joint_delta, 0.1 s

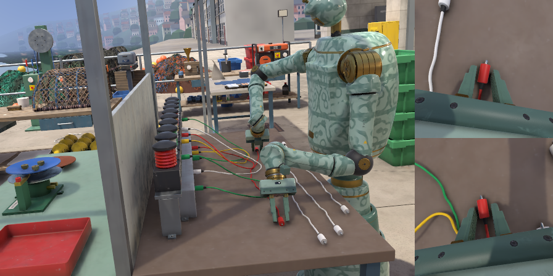R joints 82 49 -129 115 -160 105 -36, 311 -369 19, -5 -57 -82, -100 9 0, 27. L joints 5 9 1 106 19 -127 123, 373 409 18, 4 57 -82, 100 -8 0, 27. Torso joints 386. Base. Camera 625 1549 593, -4 -97 -25, -100 6 -7

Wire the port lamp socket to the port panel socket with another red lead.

R495499501495498494502500 L498503498497502510499500 B500500500
